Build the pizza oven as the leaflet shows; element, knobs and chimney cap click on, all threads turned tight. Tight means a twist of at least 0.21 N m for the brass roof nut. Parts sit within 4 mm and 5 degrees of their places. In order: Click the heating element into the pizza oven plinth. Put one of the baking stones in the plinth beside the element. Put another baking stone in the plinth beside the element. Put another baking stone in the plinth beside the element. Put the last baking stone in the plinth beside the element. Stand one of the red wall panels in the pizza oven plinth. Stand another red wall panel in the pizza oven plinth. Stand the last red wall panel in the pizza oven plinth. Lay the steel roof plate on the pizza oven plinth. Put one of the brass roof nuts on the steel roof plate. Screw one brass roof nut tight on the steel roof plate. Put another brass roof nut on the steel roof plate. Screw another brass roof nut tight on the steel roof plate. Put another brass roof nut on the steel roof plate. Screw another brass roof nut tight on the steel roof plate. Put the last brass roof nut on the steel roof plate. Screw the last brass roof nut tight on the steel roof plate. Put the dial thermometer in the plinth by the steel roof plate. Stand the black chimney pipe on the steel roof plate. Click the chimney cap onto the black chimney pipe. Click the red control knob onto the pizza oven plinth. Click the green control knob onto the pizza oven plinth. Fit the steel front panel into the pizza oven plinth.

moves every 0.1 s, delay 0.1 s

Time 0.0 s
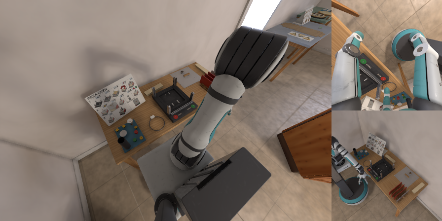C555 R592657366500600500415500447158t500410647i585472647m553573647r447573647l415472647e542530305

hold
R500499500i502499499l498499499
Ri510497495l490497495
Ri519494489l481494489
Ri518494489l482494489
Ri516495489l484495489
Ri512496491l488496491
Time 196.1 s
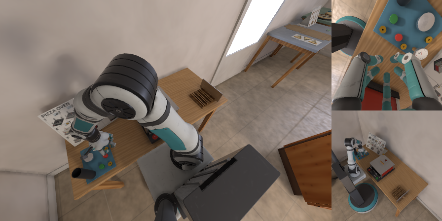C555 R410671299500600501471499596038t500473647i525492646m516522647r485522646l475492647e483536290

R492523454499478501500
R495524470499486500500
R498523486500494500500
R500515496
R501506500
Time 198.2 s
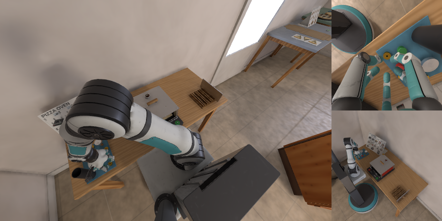C555 R406687282500600500444500583038t500473647i525492646m516522647r485522646l475492647e470544282

R501531500
R501526500t500502500i499500500m499498500r501499500l502501500
R501519500t500505500i496501500m497495500r503496500l505502500
R501512500t500505500
R501505500t500505500i495501500m496495499r503496500l505502500
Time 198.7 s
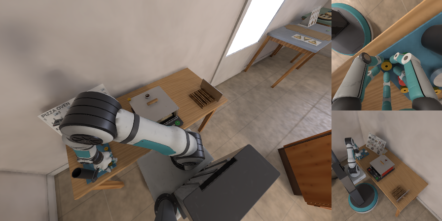C555 R406702282500600500444500583033t500476647i524492647m514520647r486520647l477493647e461552282

Rt500504500i495501500r502496500l504501500
R501499500t500503499i495502498m496495498r503496498l505501498
Rt500507496i490504494m493490494r506491494l511503494
R501498500t500512493i485505491m490485490r509487491l517505490
R501492500i485505491m490486490r509487491l517506490
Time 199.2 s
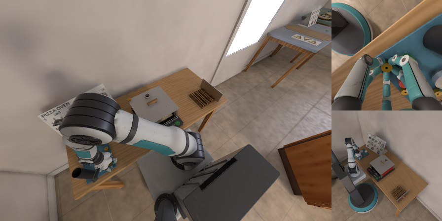C555 R406702282500600500444500583022t500481646i519494645m511515646r489515645l481494646e460553283

R502484500i485504492r509488492
R502471501m490487491
R504462504500499500500l516505491
R512461516500495500500
R522466529500490499500
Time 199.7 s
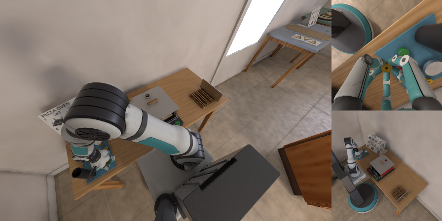C555 R407689283499600500443500582021t500481645i518494645m511515645r489514645l482494646e467546283

R530470539500484500500
R535473544500480500500
R538475545500478500500
R539475545501476499500
R540475544501473499500i485503492r509489492
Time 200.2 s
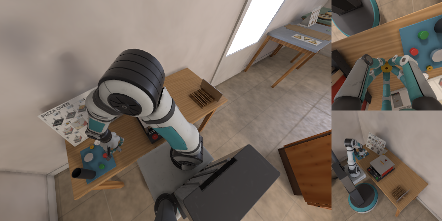C555 R424674305499600499419500559021t500481645i518494645m511515645r489514645l482494646e486534290

R542474543501472500500
R543474542501471500500
R544475541501470499500
R544477539501469499500
R545479538501469499500
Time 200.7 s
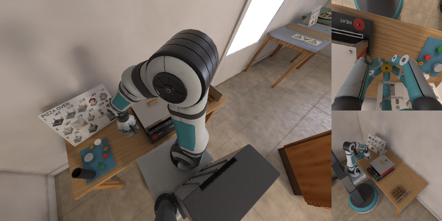C555 R446661327499600499400499509021t500481646i518494645m511515645r489514645l482494646e508527291

R547482538501468499500
R548485537500468499500
R549486536500468499500
R550487535501469500500i485502492m489487491r509490493l517504490
R553487534501469500500
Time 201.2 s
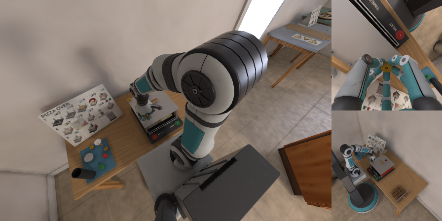C555 R471653346499600499412499453021t500481646i518494645m511515645r489514645l482494646e521526286

R554486533501469499500
R555486532501471499500
R556486531501472499500
R556487529501475499500
R555489527501477499500
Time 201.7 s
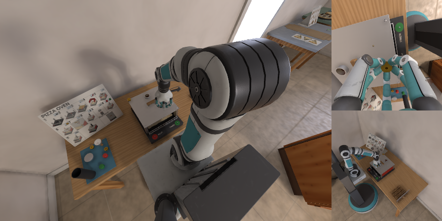C555 R500645363499600499449499414021t500481646i518494645m511515645r490514645l482494646e524525282

R550500523501481499500
R542514519500486499500
R527523512500492499500
R513523506500496499500
R505515502
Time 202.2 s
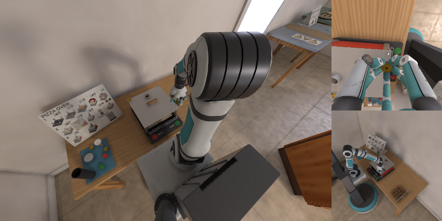C555 R520649372499600499472499404021t500481646i518494645m511515645r490514645l482494646e523526291

R502507501
hold
hold
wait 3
R500500499
hold
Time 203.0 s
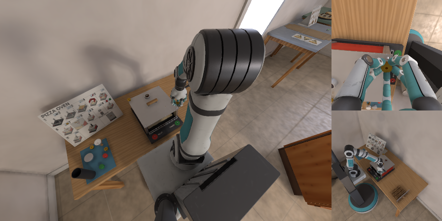C555 R522653372500600499473499404021t500481646i518494645m511515645r490514645l482494646e523526294

hold
hold
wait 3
R501506499501500500500t500511494i485501492m488487490
R501514498
R501517498
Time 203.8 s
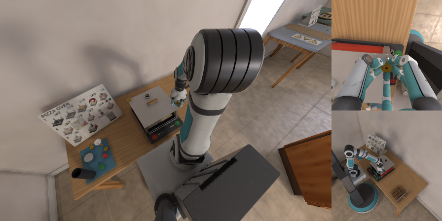C555 R522656372500600500473500404021t500481646i518494645m511515645r490514645l482494646e523526295

R501516499r508490494
R501512499
R501507499
R501505499
R501504499
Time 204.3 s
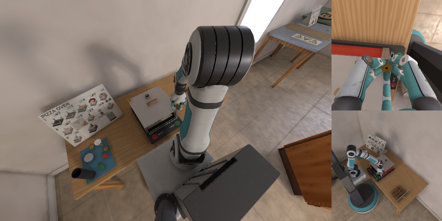C555 R522662372500600500473500404021t500481646i518494645m511515645r489514645l482494646e523527300

R501503500
hold
hold
R499502500
R498501499
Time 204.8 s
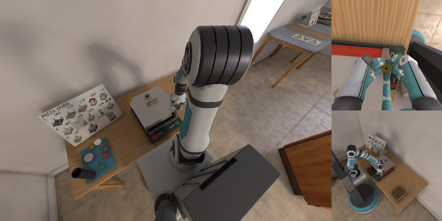C555 R522663372500600500473500404021t500481646i518494645m511514645r489514645l482494646e523527301

hold
R500502497
R501501497
R503501497
R503501499
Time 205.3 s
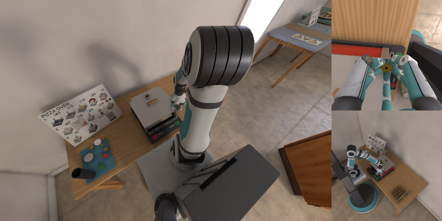C555 R522663371500600500473500404021t500481646i518493645m511514645r489514645l482494646e523527300

R503500501
R503499502
R503498503
R502498503i486501493m490487491r509490493l518504490
R501498504
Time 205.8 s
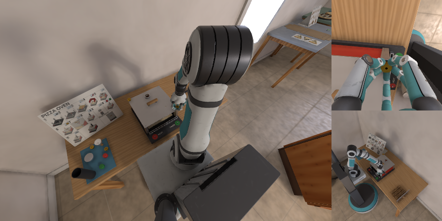C555 R522663372500600500473500404021t500481645i517494645m510515645r489515646l481494646e524527301

R499498504
R499498503
R500499502
R501500501
hold
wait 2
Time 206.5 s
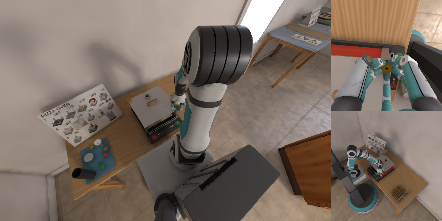C555 R522663372500600500473500404021t500481645i518494645m511515646r489515645l482494646e523527301

R501500501501522500500t500512493i483501491m487484488r510487491l519505489
R501500501501544500500l520505488
R501499501500553500500
R501499501500553500500
R501500501500553500500
